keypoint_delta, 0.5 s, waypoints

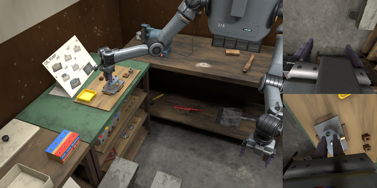R -268 937 1319, 0 100 0, -81 0 59, 20. L 444 882 617, 0 100 0, -85 0 52, 94. Base. Camera 1044, -3 63 78, 100 5 0

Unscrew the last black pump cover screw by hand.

R497511492460500485540500516 L500500500 B500500500
